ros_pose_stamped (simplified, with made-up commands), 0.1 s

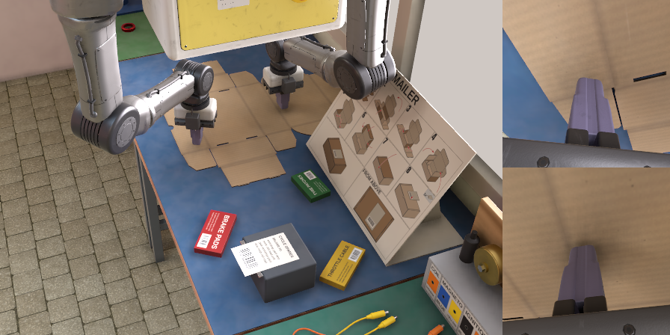R 388 -248 883, 0 0 -100, 0 -100 0, 0. L 309 13 895, 0 0 -100, -47 -88 0, 0. Base. Camera -941 334 1916, 71 -26 -66, -35 -94 0
right_pose: {position: {x: 0.3881, y: -0.2476, z: 0.8831}, orientation: {x: 1.000, y: 0.001, z: 0.001, w: 0.001}}
right_gripper: {position: 0.0000}
left_pose: {position: {x: 0.3094, y: 0.0125, z: 0.8948}, orientation: {x: -0.971, y: 0.240, z: 0.001, w: 0.001}}
left_gripper: {position: 0.0000}
base: {forward: 0.0000, left: 0.0000, turn_left: 0.000}

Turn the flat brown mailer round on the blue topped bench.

right_pose: {position: {x: 0.3880, y: -0.2478, z: 0.8782}, orientation: {x: 1.000, y: 0.001, z: 0.001, w: 0.002}}
right_gripper: {position: 0.0003}
left_pose: {position: {x: 0.3093, y: 0.0126, z: 0.8948}, orientation: {x: -0.971, y: 0.240, z: 0.001, w: 0.001}}
base: {forward: -0.0001, left: 0.0000, turn_left: 0.000}
